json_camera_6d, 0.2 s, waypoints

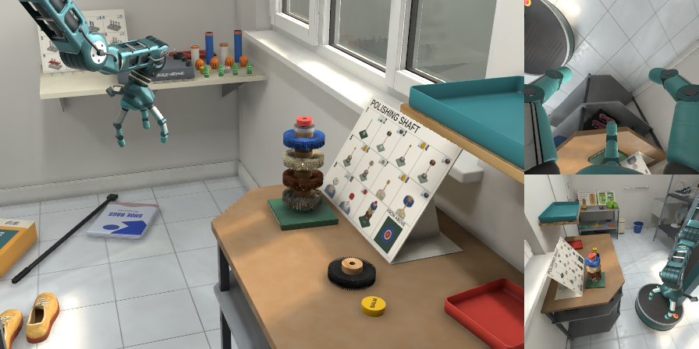R -336 -114 1749, 6 86 50, 82 -33 46, 115, tips 0 -68 153, 56 32 153, -56 32 153. Base. Camera 749, 0 -91 -40
{"arm": {"position": [-0.336, -0.114, 1.749], "rotation": [-0.563, -0.386, 0.730, 0.824, -0.331, 0.461], "gripper": 0.115, "thumb": [0.000, -0.068, 0.153], "index": [0.056, 0.032, 0.153], "middle": [-0.056, 0.032, 0.153]}, "base": [0.000, 0.000, 0.000]}

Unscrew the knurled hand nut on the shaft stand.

{"arm": {"position": [-0.333, -0.120, 1.757], "rotation": [-0.688, -0.357, 0.632, 0.721, -0.437, 0.538], "gripper": 0.100, "thumb": [0.000, -0.061, 0.153], "index": [0.047, 0.027, 0.153], "middle": [-0.047, 0.027, 0.153]}, "base": [0.000, 0.000, 0.000]}
